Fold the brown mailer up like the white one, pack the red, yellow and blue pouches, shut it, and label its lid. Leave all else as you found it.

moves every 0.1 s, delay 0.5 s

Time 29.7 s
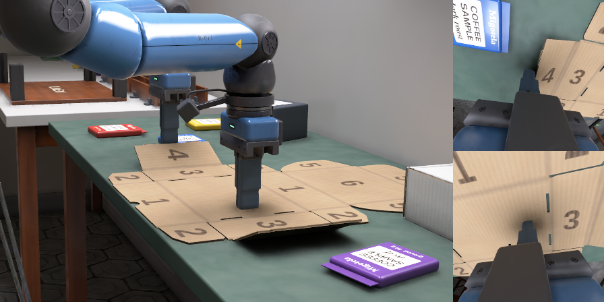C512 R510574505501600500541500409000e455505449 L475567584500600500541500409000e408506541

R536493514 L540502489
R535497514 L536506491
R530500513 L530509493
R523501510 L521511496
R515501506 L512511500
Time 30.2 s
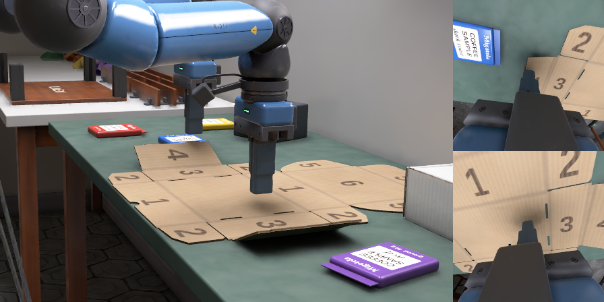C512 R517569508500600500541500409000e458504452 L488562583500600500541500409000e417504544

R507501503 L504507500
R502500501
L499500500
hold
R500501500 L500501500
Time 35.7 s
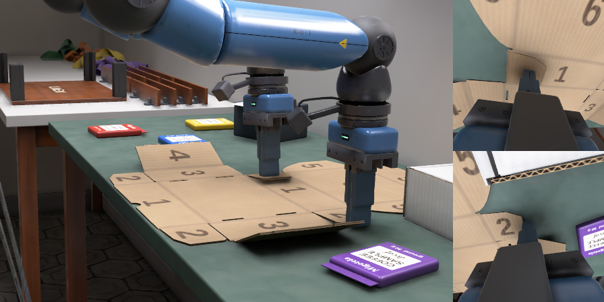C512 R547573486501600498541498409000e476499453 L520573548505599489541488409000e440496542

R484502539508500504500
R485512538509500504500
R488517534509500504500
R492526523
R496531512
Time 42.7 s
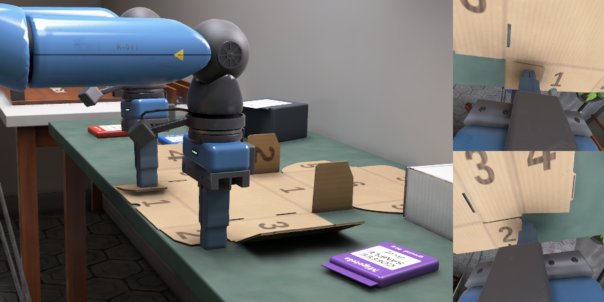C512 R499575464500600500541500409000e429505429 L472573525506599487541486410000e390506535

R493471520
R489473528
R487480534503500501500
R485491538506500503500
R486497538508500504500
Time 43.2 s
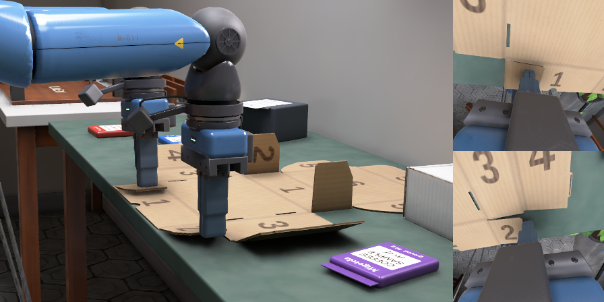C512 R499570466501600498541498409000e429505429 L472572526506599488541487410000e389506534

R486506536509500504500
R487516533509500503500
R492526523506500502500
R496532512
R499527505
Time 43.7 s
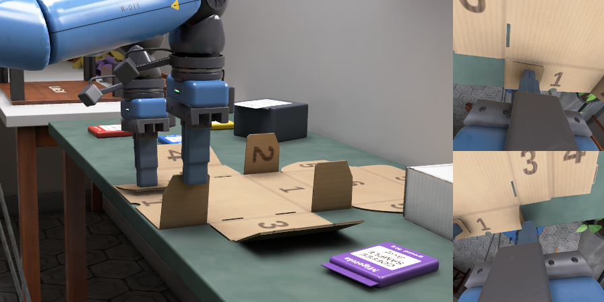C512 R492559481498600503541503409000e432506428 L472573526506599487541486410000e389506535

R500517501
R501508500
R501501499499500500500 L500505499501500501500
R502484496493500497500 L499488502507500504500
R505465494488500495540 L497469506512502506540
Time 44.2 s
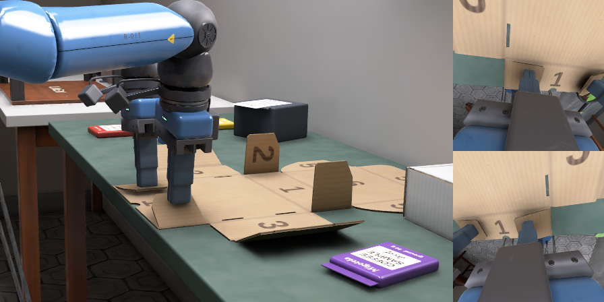C512 R486571494494599512541514410000e435506428 L472573526506599488541486410000e389506535

R511457498491500496540 L497461508509508503540
R517461504496500498540 L495466509504515501540
R525479519499500500540 L492472512501518501540
R531497534499500500540 L490478515500519501540
R534506541499500500540 L491487515500519500540
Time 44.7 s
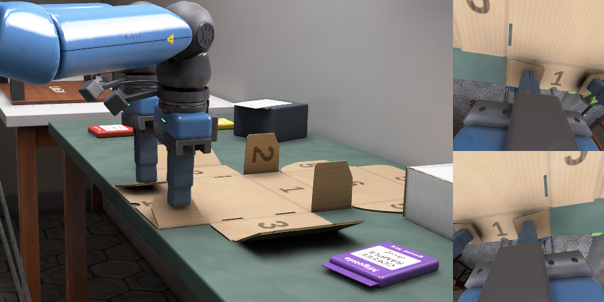C512 R487568493497600506541506409000e436506429 L472569526502600495541494409000e390507535

R533510542500500500540 L493495512500521500540
R531518539501500500540 L495498507500532500533
R528525533501500500536 L498499502500543500500
R521529523 L500500499501548500500
R514529515 L500500499501550500500
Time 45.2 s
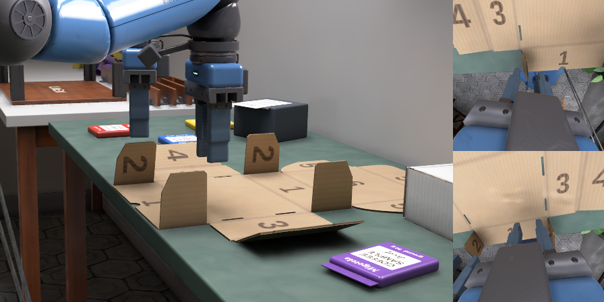C512 R499556503500600500541500409037e446507440 L468553533500600500512500401040e390506535

R507524507 L500500500500550500500
R502517502 L500500500500546500500
R498515499 L500500500500529500500
R496515499
R496515498 L500501500500501500500
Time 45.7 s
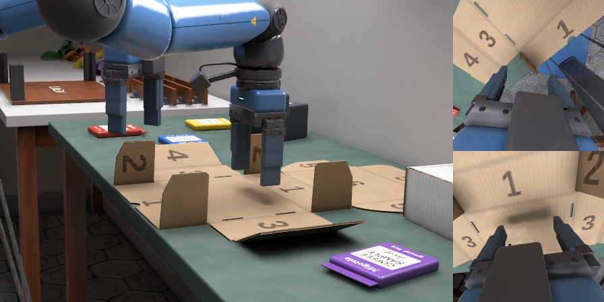C512 R514568521499600500541500409094e462501459 L466552535500600501443501418080e387506534

hold
hold
hold
hold
hold
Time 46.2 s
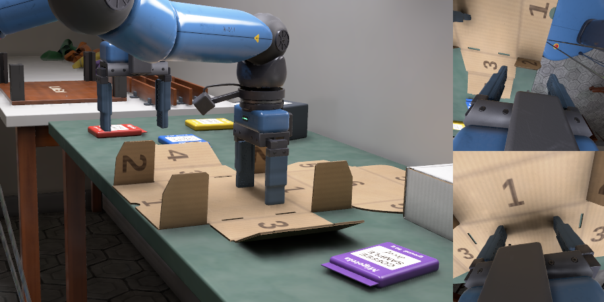C512 R515574522501600500541500409094e465500463 L466552535501600501409501459080e387506534

L502500502
L503500502
hold
hold
hold
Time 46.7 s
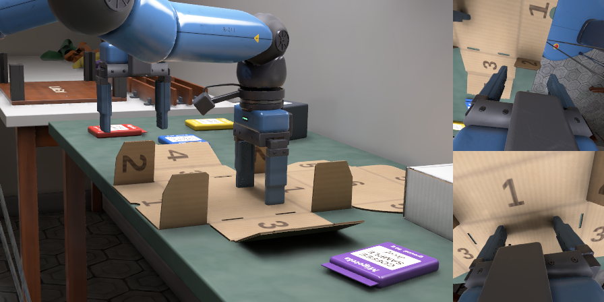C512 R515574522501600500541500409094e465500463 L466552535500600501409501459080e387506534

L502509500
L502518499
L502524499
L502526500
L502522501
L503516501
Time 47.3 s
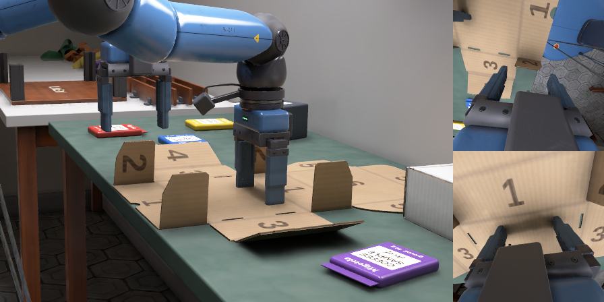C512 R515574522501600500541500409094e465500463 L466552535500600501409501459080e387506534

L507507503
L511499505
L513492506
L513487506
L516485507
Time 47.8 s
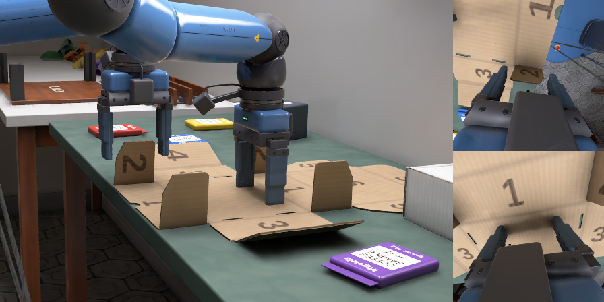C512 R515574523501600500541500409094e465500463 L466564534500600501409500459080e387506534

L520486509
L524488510
L526491511
L527494512
L527498513
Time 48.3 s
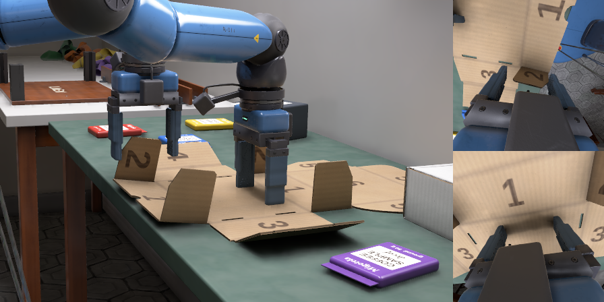C512 R515574523501600500541500409094e465500463 L470562536500600500409500459081e391506534

L526502513
L524505512
L522508511
L519509510
L514511507
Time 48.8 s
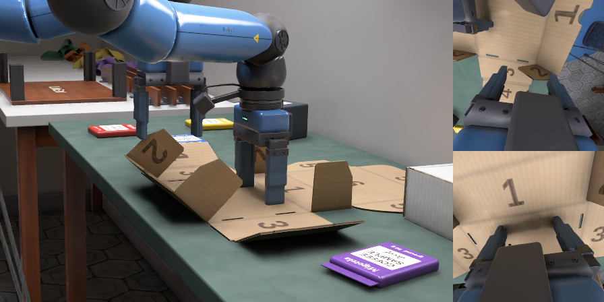C512 R515574523501600500541500409094e465500463 L480555541499600500409499459081e402507535

L510512505
L505510503
hold
hold
R496503498 L502508501
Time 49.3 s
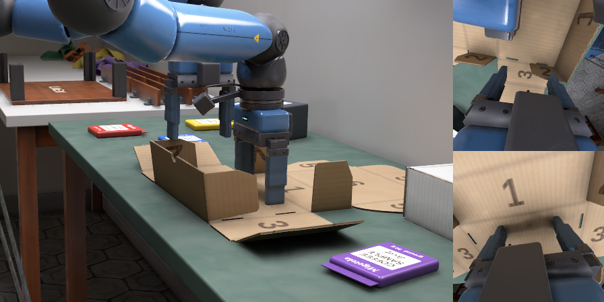C512 R515574523501600500541500409094e465500463 L492558547500600500409500459080e414505537

R495490498 L500508500
R496471499
R494457498
R481461493
R468470488
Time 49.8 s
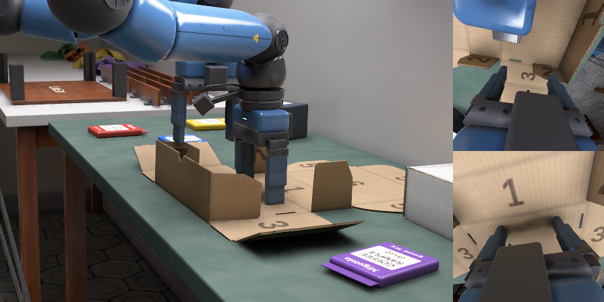C512 R515574523501600500541500409094e465500463 L493558547498600500409498459081e416505537

R460478485
R458485484
R462496484
R469505486499499501500
R481511492
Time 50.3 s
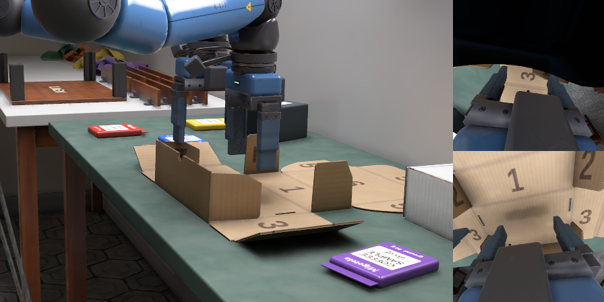C512 R510559520500600501541501409094e460502458 L493558547498600500409498459080e416505537

R492514497 L500508500
R497515499
R498514500 L500506500
R498512500 L502497501
L506487503
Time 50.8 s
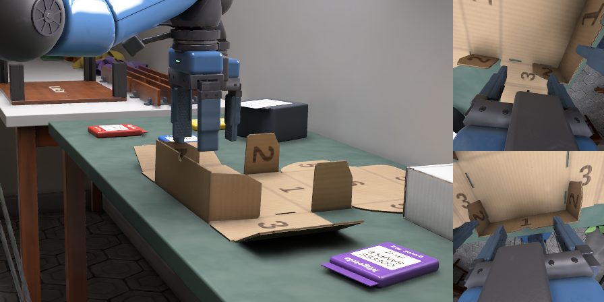C512 R489553511500600500542500409094e448506444 L493558547498600500409498459080e415505537

L522483509
L537486515
L544493517
L543499517
L536501514
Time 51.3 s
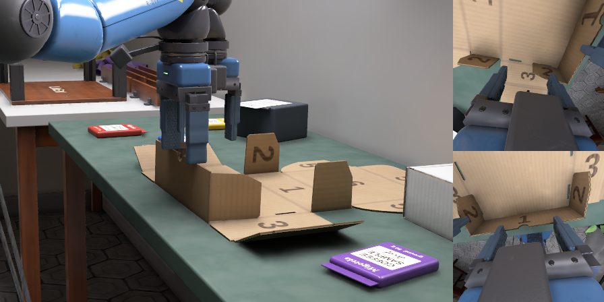C512 R486557510501600500542500409094e446506442 L493557547499600500409499459080e416505537

L526500510
L513500506
R499512500 L504500503
hold
hold
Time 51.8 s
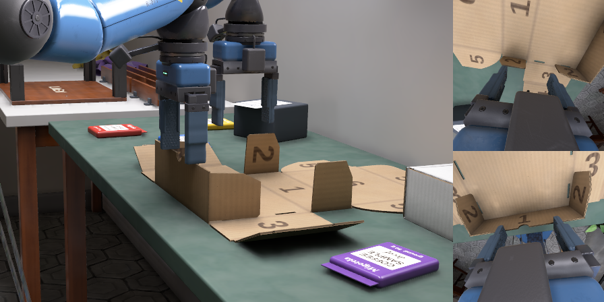C512 R486557510500600500542500409094e446506442 L511552554500600500409500459080e432500540

hold
hold
L502502501
L502503501
hold
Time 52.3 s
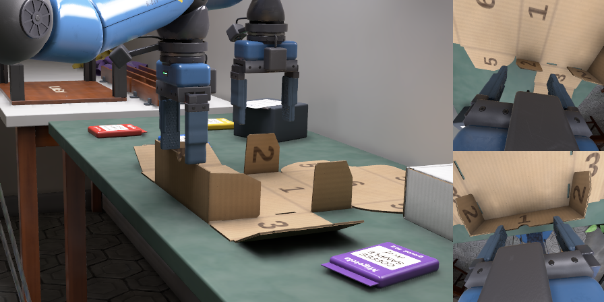C512 R486557510500600500542500409094e446506442 L517552557500600501409501459080e439497542

hold
L501501501
hold
L501506501
L501514502
L500521502
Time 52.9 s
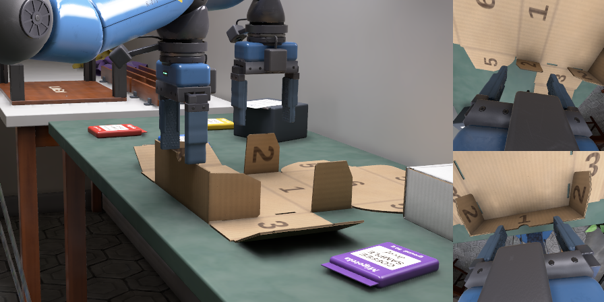C512 R486557510500600500542500409094e446506442 L517552557500600501409501459080e439497542

L501526502
L501526502
L501520502
L498512500
L493503497
L490496496
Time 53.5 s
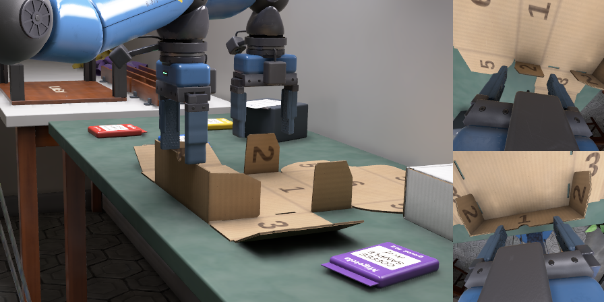C512 R486557510500600500542500409094e446506442 L517559557500600501409501459080e439497542

L491490496
L488488495
L484487494
L480489493
L477492491
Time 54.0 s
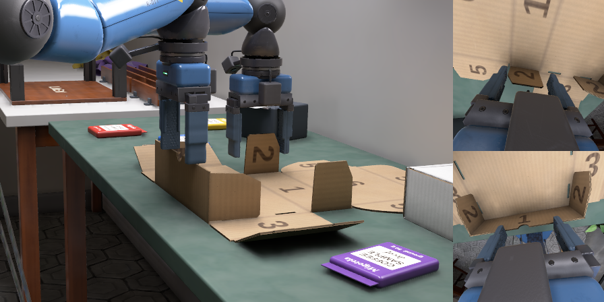C512 R486557510500600500542500409094e446506442 L515565556500600501409501459080e438497542

L475495491
L473498491
L473502491
L475506492
L477509493499500503491
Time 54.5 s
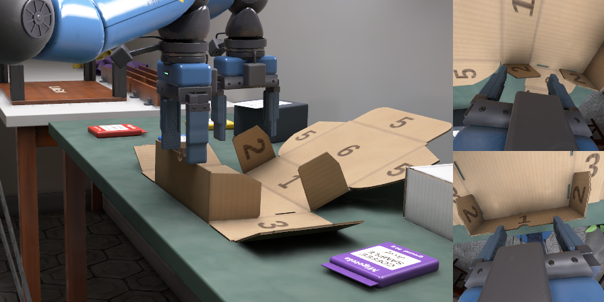C512 R487557510500600500542500409094e446506442 L507557553502600501409503459081e427502539

L480511494
L484513495499500503484
L488514496498500504500
R500507500 L493511498498500504500
R501497499 L495513499
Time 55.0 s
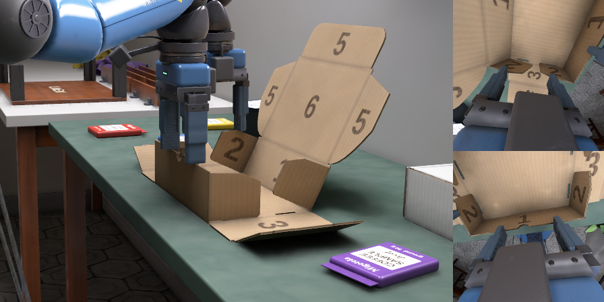C512 R486557510500600500542500409094e446506442 L494556547502600501409503459080e415505537

R507488492500500500460 L496513499
R516483479500500500460
R524487469500500500460
R528494464500500500460
R530499462500500500460
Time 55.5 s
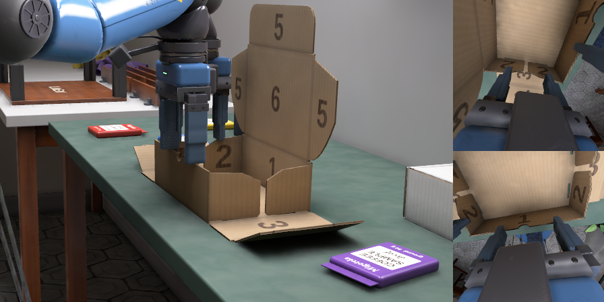C512 R486557510500600500542500409094e446506442 L490558546500600500409499459063e412506536

R530500461500500500460
R530501462499500500460
R530501462499500500465
R531503462
R533507463499500499500
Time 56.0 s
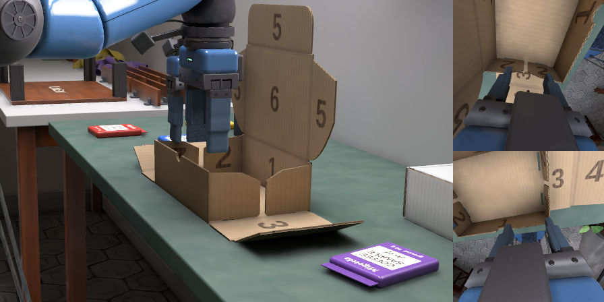C512 R497551496500600501542501409057e445507439 L490558546499600500409499459063e412506536

R534510465
R533511466
R532515468
R530522471
R522528479
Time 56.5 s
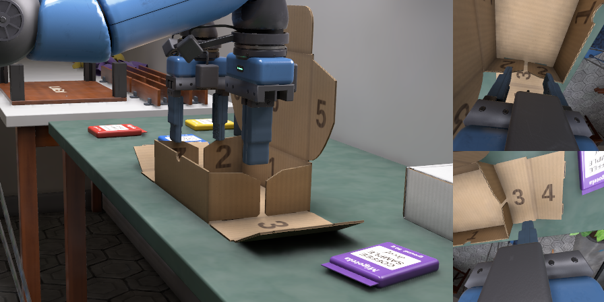C512 R514552475499600501542501409000e445507437 L490558546499600500409499459063e412506536

R511531491
R504528499
R501521501
R501512501
R501505501
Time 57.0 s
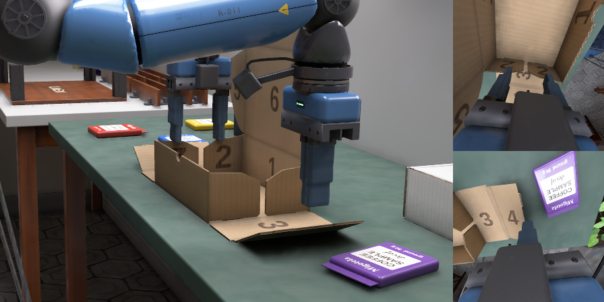C512 R530561458500600501542501409000e453506439 L490558546499600500409499459063e412506536

hold
hold
hold
hold
R501500501
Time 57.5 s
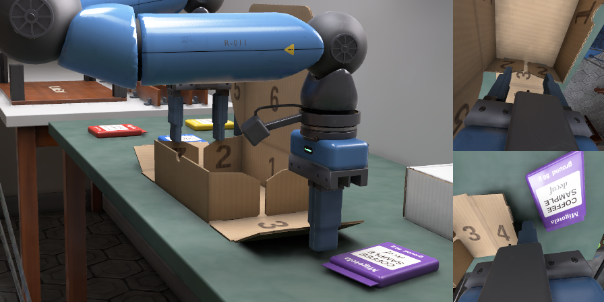C512 R532572457500600500542500409000e455506439 L490558546499600499409499459063e412506536

R502501501
hold
R501500501
hold
hold
L501500501500500500500
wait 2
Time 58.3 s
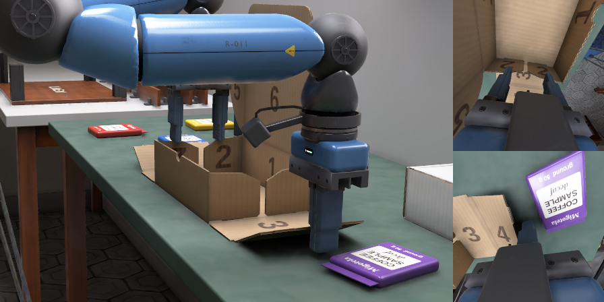C512 R532572457500600500542500409000e455506439 L490558546499600499409499459063e412506536

hold
L500500500
hold
hold
hold
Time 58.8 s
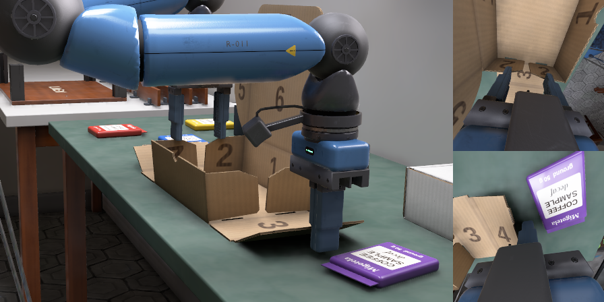C512 R532572457500600500542500409000e455506439 L490557546499600499409499459064e412506536

hold
L500500500
hold
hold
hold
R497500507 L498510499500500500504
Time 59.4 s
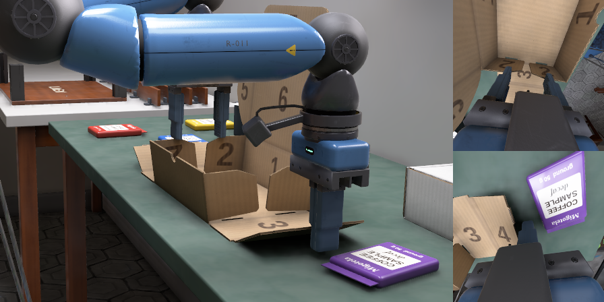C512 R532572457500600500542500409000e455506439 L490557546499600500409499459065e412506536

R494498513 L496517499500500501500
R494491513 L494518499
R495484512501500501500
R493483517507500504500
R491484522513500506500
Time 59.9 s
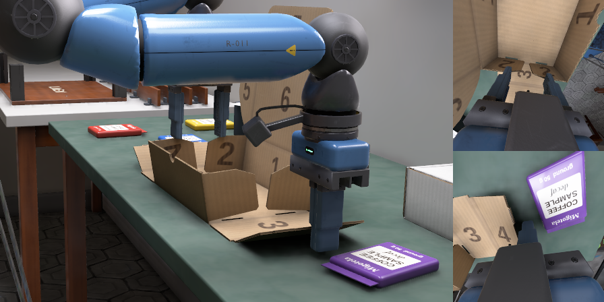C512 R532572457500600500542500409000e455506439 L490556546499600500409499459065e412506536

R489483528517500507500
R488481532518500508500
R488478531518500508500
R490478528517499508540
R494486518510499505540
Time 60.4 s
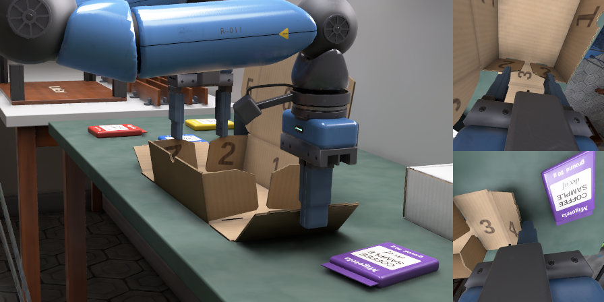C512 R529566464498600504541505409000e454506439 L491557545500600500409500459067e412505536

R499496507503500502540
R501500502501500500540
R501501502500500500540
hold
hold
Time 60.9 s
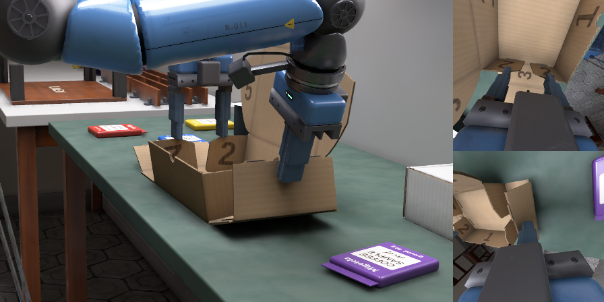C512 R522555478484592535539539416000e454506439 L491557545500600500409500459067e412506536

hold
R500501504501500501500
R494504519508500503500
R488509534513500505494
R487513535509500502500
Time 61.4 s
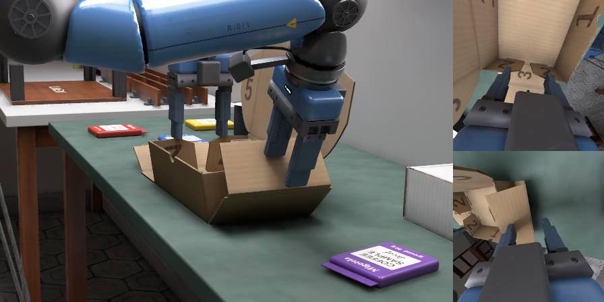C512 R521554480483591538538542417058e454506439 L491557545500600500409500459067e412506536

R490513529504500498500
R492508523503500496500
R494502519504500495500
R496501516500501492500
R498503513495501488491
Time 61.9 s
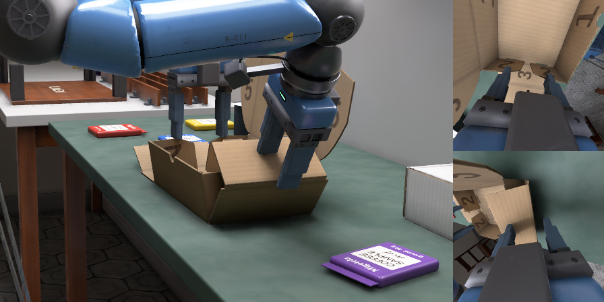C512 R518556487479585547536552422058e454506439 L491557545500600500409500459067e412506536

R500507510492502486500
R500511509490502486490
R501517505490503485490 L494519501
R503524502491504485490
R506530499492505484477
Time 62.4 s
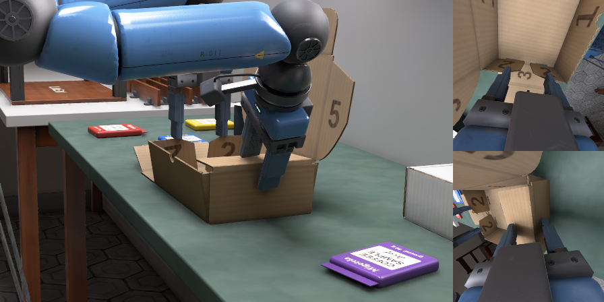C512 R513559499486584552540553425052e448507438 L491557545500600500409500459067e412506536

R504503503500500501500 L504503503500500501500
R505504503500499506500
R506508504498500501507
hold
R500510499
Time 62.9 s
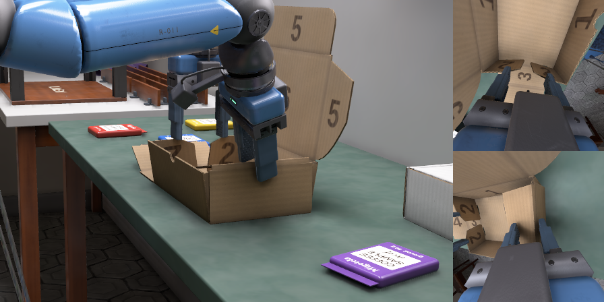C512 R513558500514590541548530417041e439506434 L491557545500600500409500459067e413505536

R500510499497500499500
hold
L500503500499500500500
R500507500
hold
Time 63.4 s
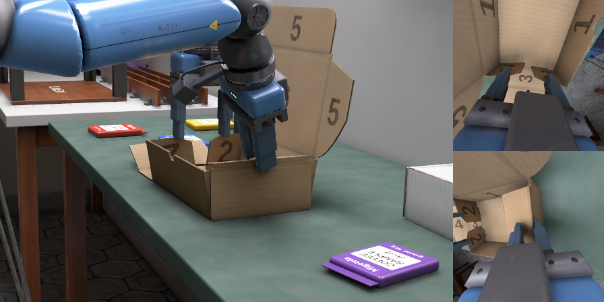C512 R514556501514590542548531418025e439507434 L492556546500600500409500458068e413506536

R500507500499500502512 L500504501
R499506501501499508500 L498505504
R499502502503497514500 L497507507500500501483
R499500502504496517500 L497509506
R499500503504496517500 L498512503
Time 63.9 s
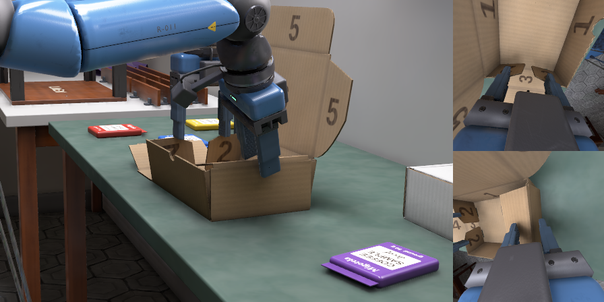C512 R515557501515590541548530418041e439507434 L492557546500600500409500459068e413506536

R499500503505497517500 L499513501
R499500503504497516500 L498513500
R500500502502498509500 L497515500
L497517500
L497517500
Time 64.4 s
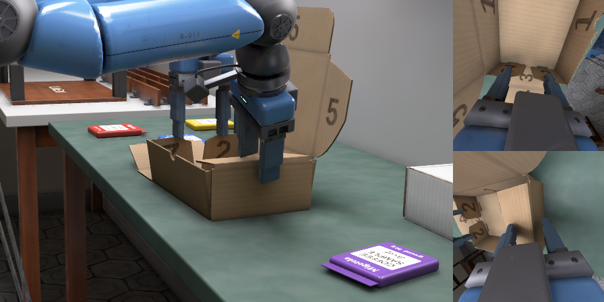C512 R513558501496589545545541421053e445507438 L491557547500600500409500459058e413506536

hold
hold
R502504504500500496500
R502505506500501491500
R502505508500501489500
